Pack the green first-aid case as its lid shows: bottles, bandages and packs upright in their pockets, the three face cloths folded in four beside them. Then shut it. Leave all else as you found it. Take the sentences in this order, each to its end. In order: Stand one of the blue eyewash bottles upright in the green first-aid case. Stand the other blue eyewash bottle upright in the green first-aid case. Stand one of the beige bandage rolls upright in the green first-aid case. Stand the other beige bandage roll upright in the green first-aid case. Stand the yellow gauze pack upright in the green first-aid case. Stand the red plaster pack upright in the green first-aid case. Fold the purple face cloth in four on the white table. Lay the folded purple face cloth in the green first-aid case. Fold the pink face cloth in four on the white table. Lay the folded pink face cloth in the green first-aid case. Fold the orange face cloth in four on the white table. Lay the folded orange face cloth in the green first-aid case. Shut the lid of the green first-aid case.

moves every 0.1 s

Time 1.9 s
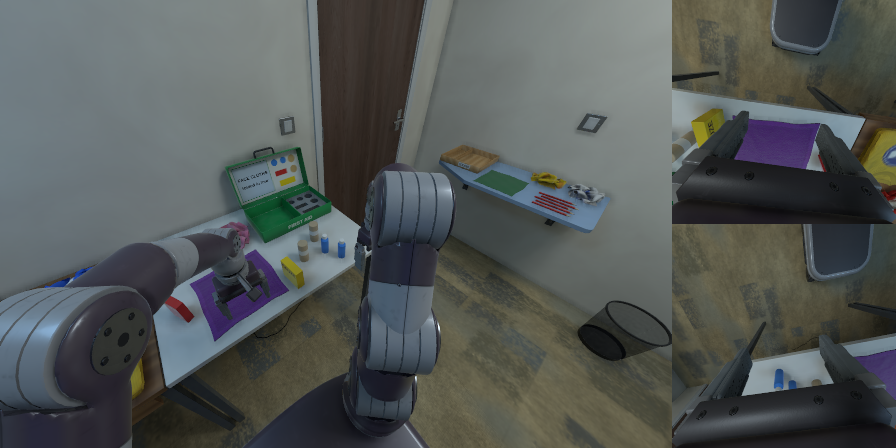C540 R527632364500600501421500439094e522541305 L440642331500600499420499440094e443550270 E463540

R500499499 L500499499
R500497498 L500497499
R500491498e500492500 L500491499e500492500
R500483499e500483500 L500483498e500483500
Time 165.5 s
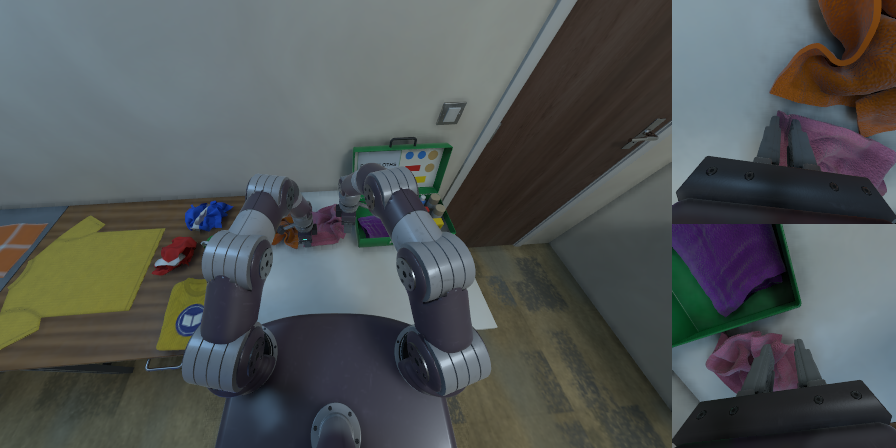C555 R511684378500600500496500400030e527581327 L470708371500600500491500600015e464591334 E500554

L500500499500500500497
hold
L500500499500500500497
hold
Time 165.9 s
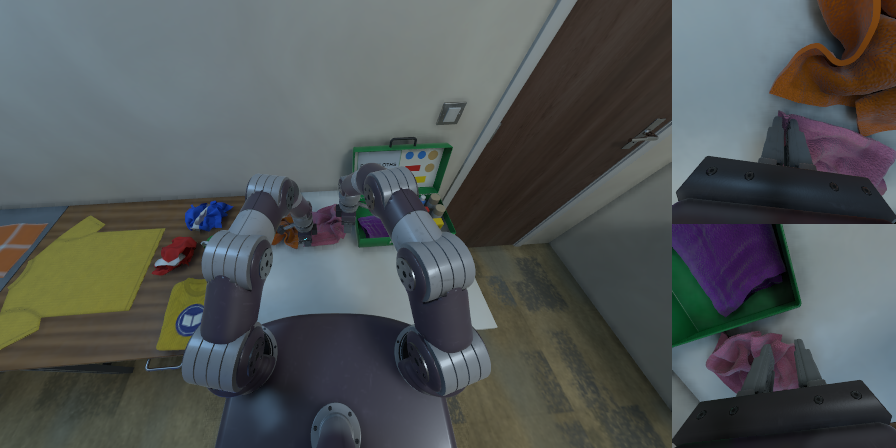C555 R511684378500600500496500400030e527581327 L470708371500600500491500600009e464591334 E500554

L500500499500500500497
hold
hold
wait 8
L500494497
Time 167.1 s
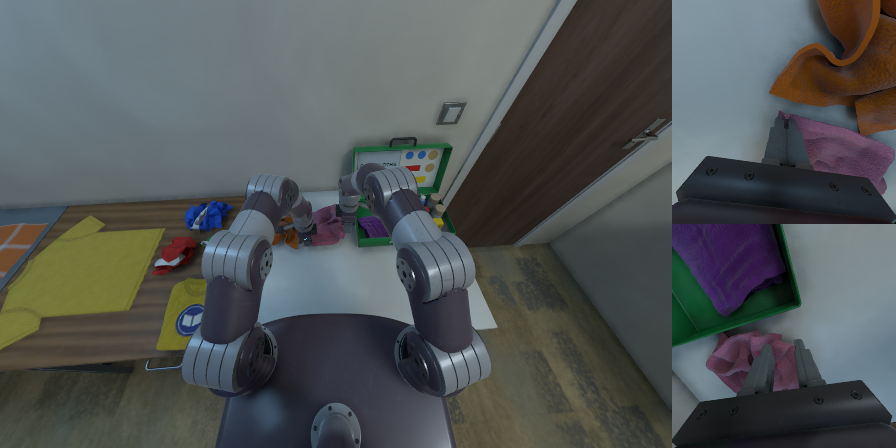C555 R511684378500600500496500400030e527581327 L470708371500600500491500600005e464591334 E500554

L499488496
L499485496
L499485495
L497486493499499500500
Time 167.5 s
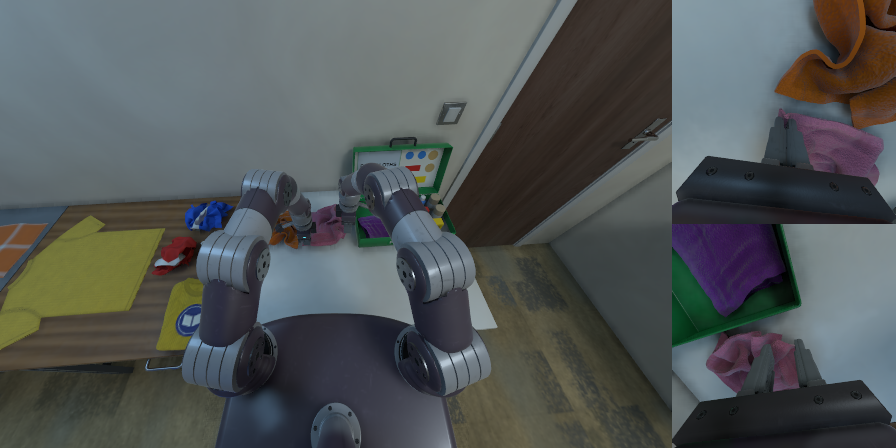C555 R511684378500600500496500400030e527581327 L469702370500600500491500600005e463585332 E500554

L493487491499498500500
L489489489500496500500
L486492488500495500500
L485494487500495500500
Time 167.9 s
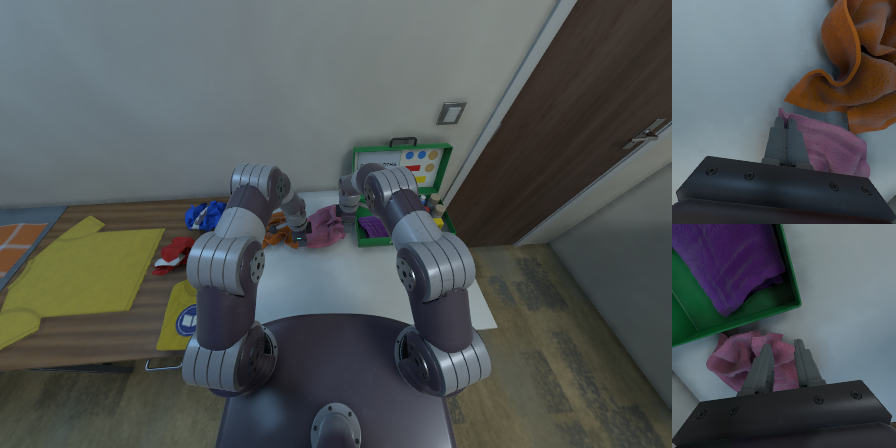C555 R511684378500600500496500400030e527581327 L464698365500600500485500599005e460579329 E500554

L485494486500495500500
L485493487500495500500
L485493487499495500500
L485494487499495500500
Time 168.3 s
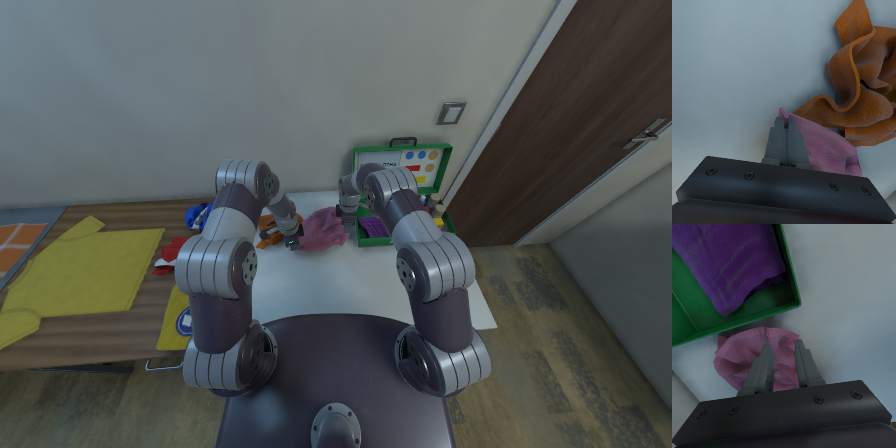C555 R511684378500600500496500400030e527581327 L458696360501600500478500598005e456576327 E500554

L487494488500495501500
L492496492
hold
hold
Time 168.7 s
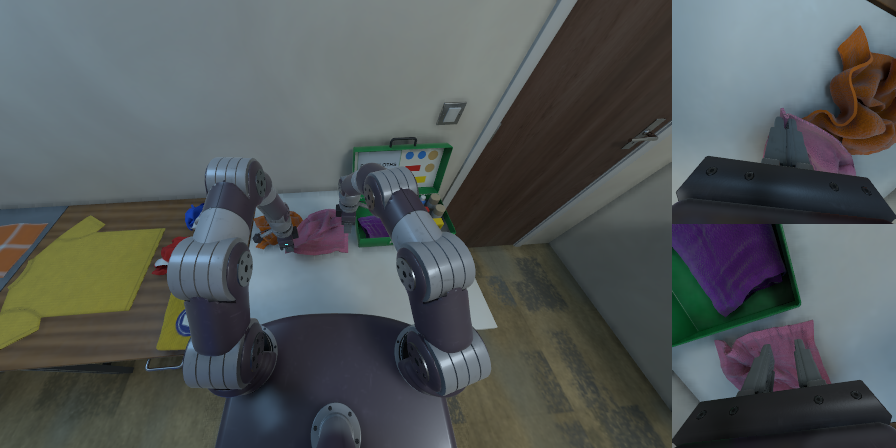C554 R511684378500600500496500400030e527581328 L455694357500600500474500597005e454574326 E500554

hold
hold
R498509491500499500500 L500499499
R496518484500498500500
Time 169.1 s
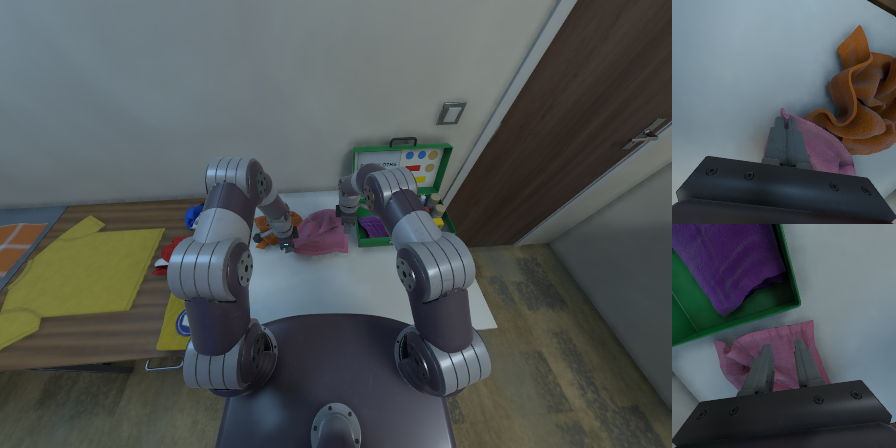C555 R511685377500600500497500400030e526582327 L454695357500600500474500597005e454574326 E500554

R496522482500497500500
R496521482500497500500
R496521483
R497520486500498501500
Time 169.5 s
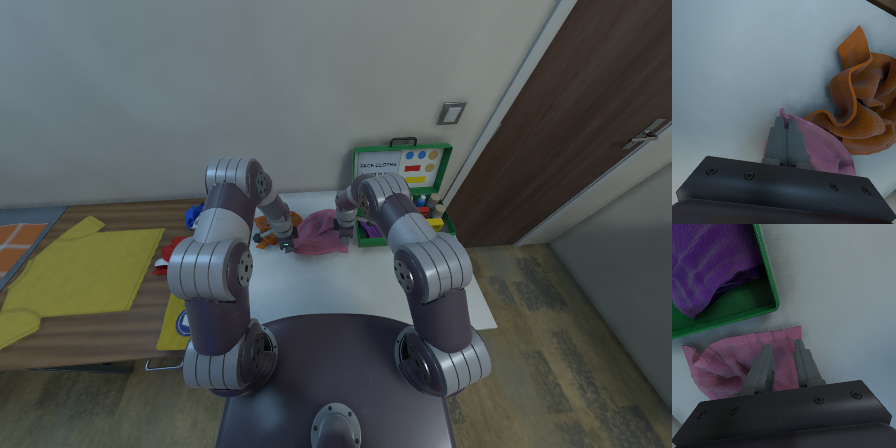C555 R509695369500600500500500400030e524585327 L454695357500600500474500597005e454574326 E500554

R499517491
R500514496
R500513499
R500513499
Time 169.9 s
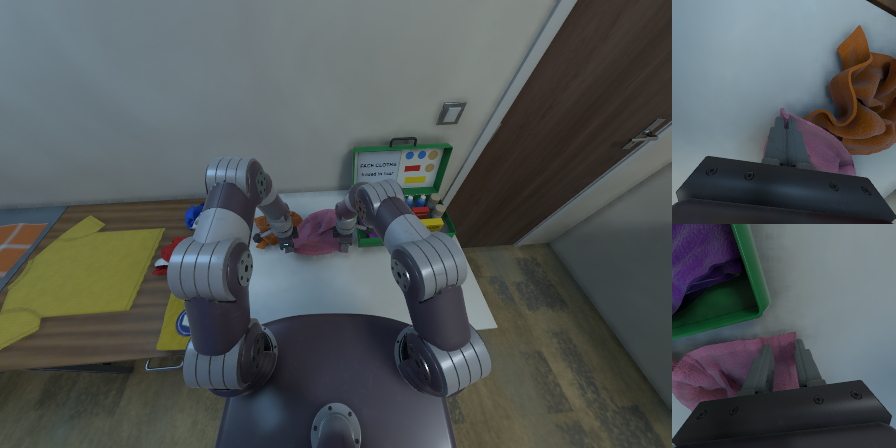C555 R508703367500600500502500400030e523590328 L454695357500600500474500597005e454574326 E500554

R500507499
hold
hold
L500499499500499500500
hold
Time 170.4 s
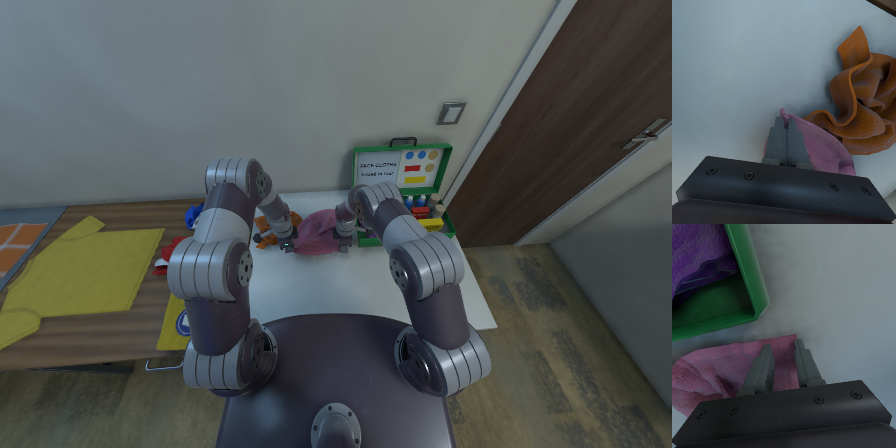C554 R508705367500600500502500400030e523592328 L454695357500600500474500597005e454574326 E500554

R501500500
R500502499
R500503499
R500503499
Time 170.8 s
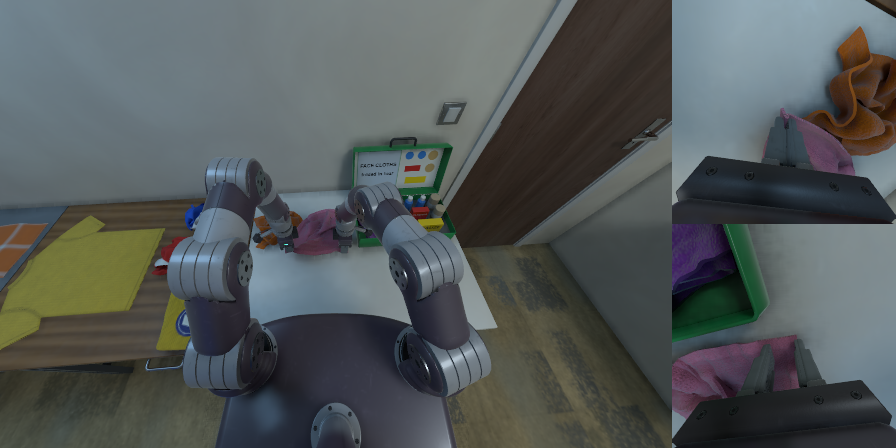C555 R508706367500600500502500400030e523593328 L454695357500600500474500596005e454574326 E500554

R501503499
R501503499
R500502499
hold
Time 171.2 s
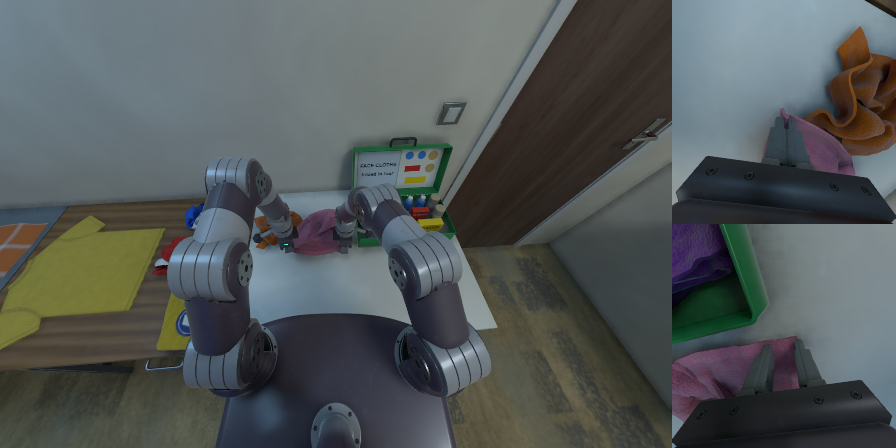C554 R508707367500600500502500400030e523594329 L454695357500600500474500596005e454574326 E500554

R501502499500500499500
hold
R500501499500500500500
R501501499500500500497
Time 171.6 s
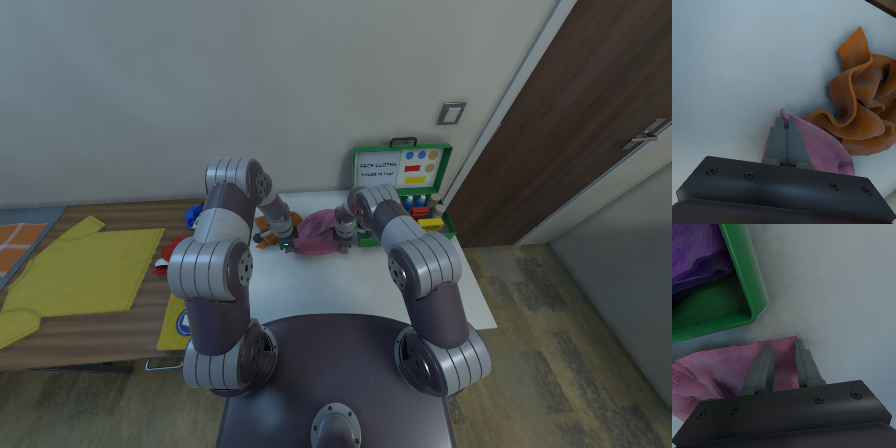C554 R508707368500600500502500400030e522594329 L454695357500600500474500596005e454574326 E500554

hold
R500501499500500500497
R500501498500500500497
R501501498500500500497
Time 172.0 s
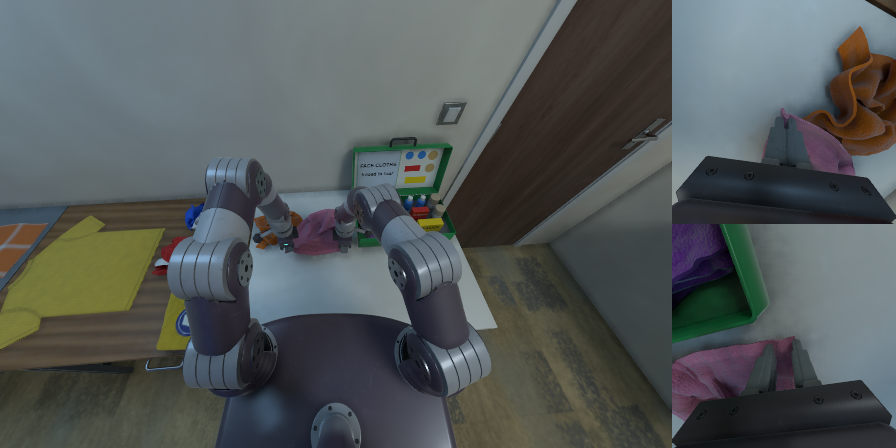C554 R508707368500600501502501400023e522594329 L454695357500600500474500596005e454574326 E500554

R501501498500500500497
R501501498499500500497
R501501498499500500497
R501501498500500500497
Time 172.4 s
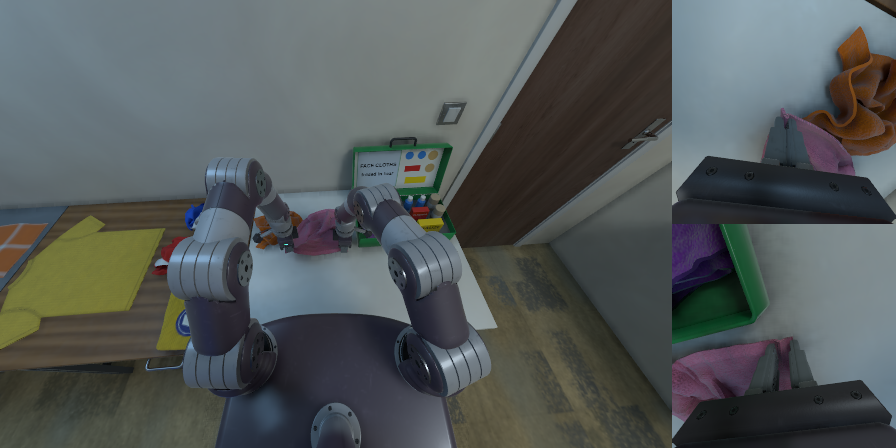C554 R508707368500600500501500400017e522594329 L454695357500600500474500596005e454574326 E500554

R501501498500500500497
R500501498500500500497
R500501499500500500497
R501501499499499500497
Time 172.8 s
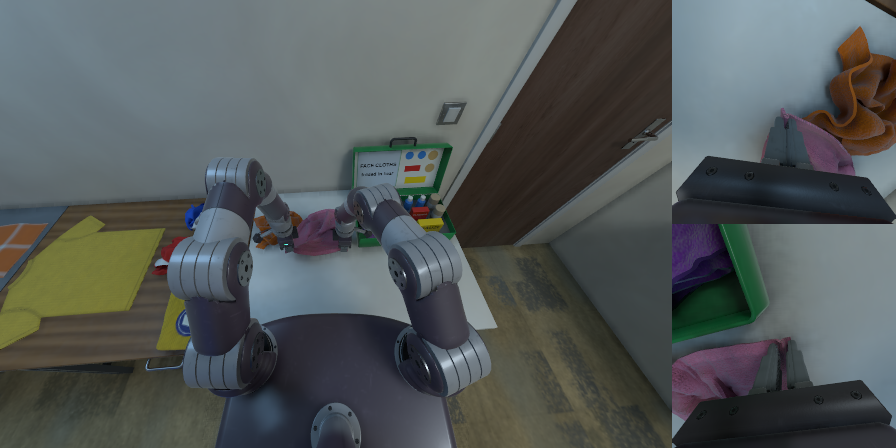C554 R508707368500600501502501400012e522594329 L454695357500600500474500596005e454574326 E500554

R501501498499499500497
R501501498500500500497
hold
R501501498500500500497
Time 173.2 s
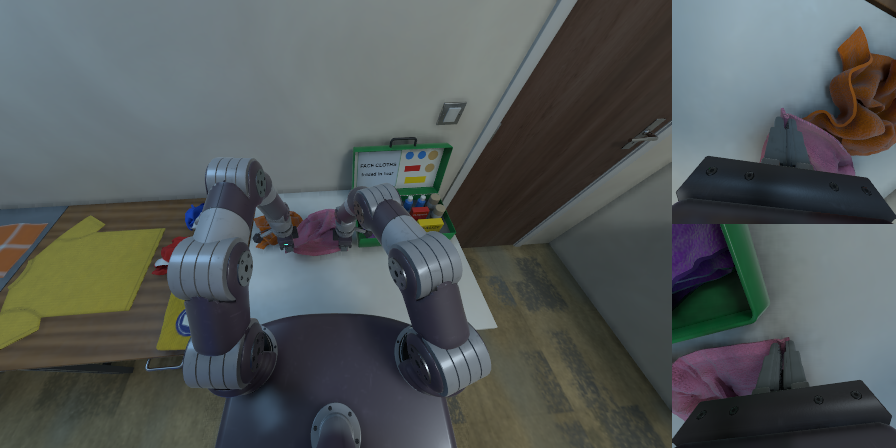C554 R508707368500600501502501400004e523594329 L454695357500600500474500596005e454574326 E500554

hold
hold
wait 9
R502491498500498500500 L501496498501501500500
R503481498500495500500 L501492497501502500500
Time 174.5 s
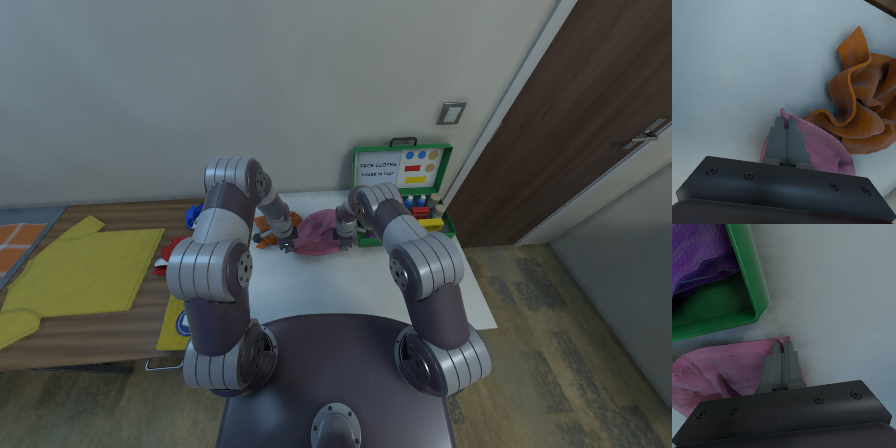C555 R509704367500600501504501400004e523592328 L455694357500600501475499597005e454573325 E500554

R504476499501494500500 L500491496501502500500
R504475499501494500500 L500491496501502500500
R503475500501494500500 L500492496501502500500
R503475500501494500500 L500492496501502501500
